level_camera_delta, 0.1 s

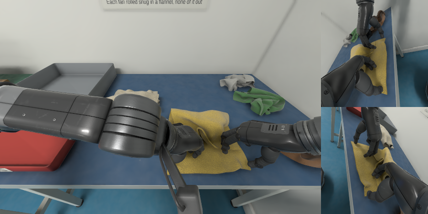R 216 309 142, 0 100 0, -74 0 67, 48, tips 15 15 124, 24 78 126, 6 78 125, -10 40 66, -21 39 60. L 61 317 137, 0 100 0, -87 1 -50, 60, tips 15 -9 125, 23 -85 126, 6 -84 125, -10 -40 66, -21 -39 60. Base. Head 0 20. Camera 1117, 0 67 74, 100 0 0

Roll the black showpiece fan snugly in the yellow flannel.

R500500500500500500501t500500500i501501501m500500500r500500500l500500500 L500505500500500500501i500500500m500500500r500500500l500500500 B500500500
